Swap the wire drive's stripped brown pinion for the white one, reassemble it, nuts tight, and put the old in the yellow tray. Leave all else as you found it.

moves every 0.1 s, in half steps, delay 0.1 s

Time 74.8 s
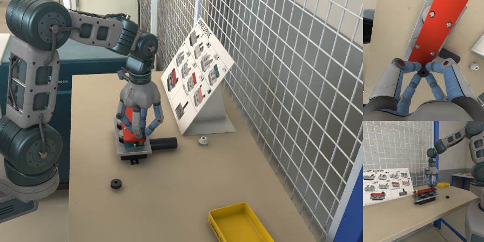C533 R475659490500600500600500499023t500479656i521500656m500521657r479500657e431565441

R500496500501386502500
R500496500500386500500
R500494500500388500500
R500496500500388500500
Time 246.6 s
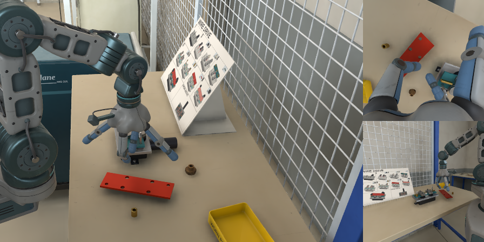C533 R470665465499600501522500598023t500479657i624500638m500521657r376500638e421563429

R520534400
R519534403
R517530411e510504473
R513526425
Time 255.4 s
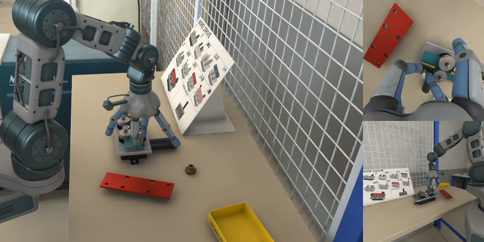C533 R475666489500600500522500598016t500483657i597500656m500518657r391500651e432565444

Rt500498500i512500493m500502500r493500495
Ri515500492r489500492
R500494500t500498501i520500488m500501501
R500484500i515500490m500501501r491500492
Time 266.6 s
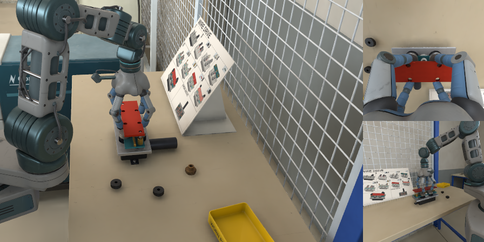C533 R466660508500600500554500584080t500451657i549500657m500550657r450500657e432565453

hold
R500506500
R500512500
R500514500
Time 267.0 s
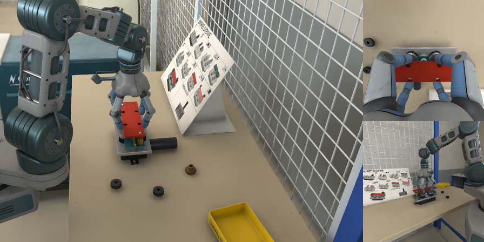C533 R467662508500600500554500584080t500451657i549500657m500550657r450500657e432565453

R500512500
R500510500
R500506500
hold
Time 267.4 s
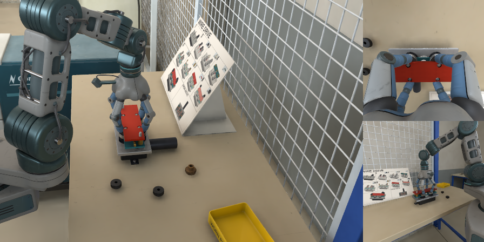C533 R467665509500600500554500584080t500451657i549500657m500550657r450500657e433566454

hold
R500502500t500512498i481500496m499481496r519500496
Rt500501500i501500500m500499500r499500500
Rt500498500i502500500m500502500r498500500
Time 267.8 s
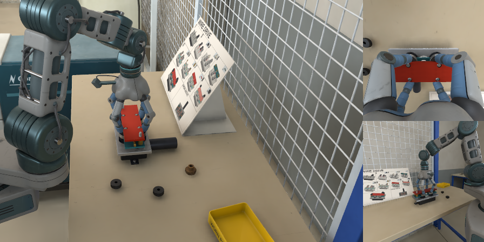C533 R467665509500600500554500584081t500450657i550500657m500550657r450500657e433566454

Rt500496500i504500500m500504500r496500500
Rt500493500i507500500m500507500r493500500
Rt500492500i508500500m500507500r493500500
Ri507500500m500507500r493500500
Rt500498500i503500500m500503500r497500500
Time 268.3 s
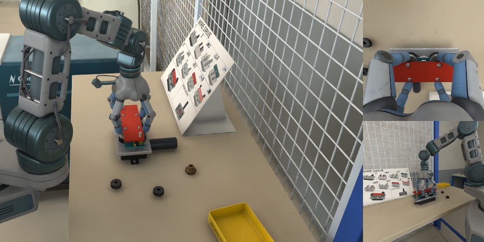C533 R467665508500600500554500584095t500443657i557500657m500557657r443500657e433566454

R500492500t500501500i499500500m500501500r501500500
R500480500i499500500m500499500r501500500
R501466497500498500500t500512500i488500500m500488500r512500500
R502456496t500512500i488500500r512500500
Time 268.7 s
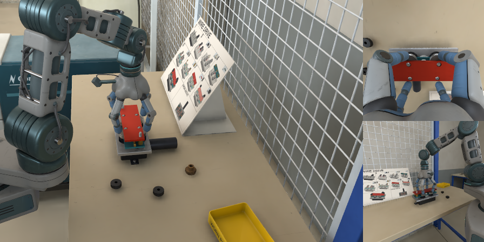C533 R467663508500600500554500584100t500441657i559500657m500560657r441500657e432566454

R507460484500490500500t500512500i488500500m500488500r512500500
R514476469500478500500t500511500i488500500m500488500r512500500
R521490453500470500500t500511500i488500500m500488500r512500500
R526496445498466501500t500511500i488500500m500488500r512500500
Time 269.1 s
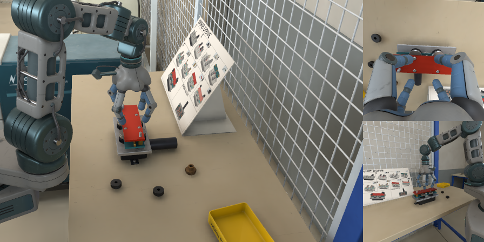C533 R468655505500600500547500588072t500456657i546500657m500546658r454500658e430564449

R526496442498462501500t500501501i499500500m500498500r502500500
R526498442500462500500t500506498i489500497m500489497r511500497
R525498444500462500500t500504500i495500500m500495500r505500500
R525500444499462498500i496500500
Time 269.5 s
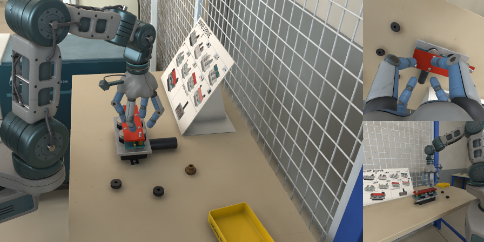C533 R473655493500600500522500597054t500464657i537500657m500537657r464500657e429564442

R525502444499464498500t500501500i498500500m500497500r503500500
R526502442500464500500t500511496i482500493m500482493r518500493
R526502442500462500500t500504499i494500498m500494498r507500498
R527502444500462500500t500509497i487500495m500487495r514500495
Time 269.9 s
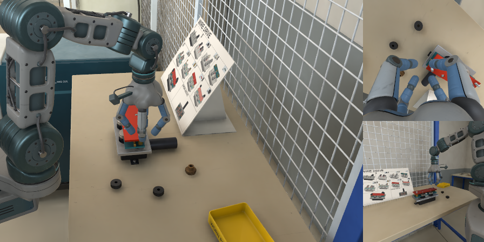C533 R479655481500600500495500600039t500470656i529500656m500528656r472500656e428564437

R525512444499462498500t500494503i509500504m500510504r490500504
R525528444499462498500
R525546444498464501500
R527562444500464500500i505500502
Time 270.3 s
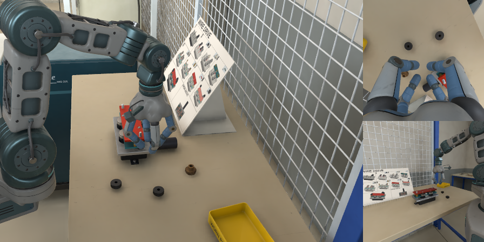C533 R484658469500600500467500595037t500471657i526500656m500526656r474500656e429564433

R526568445499464498500
R521564450499468498500
R516550460499474498500
R511536472499482498500
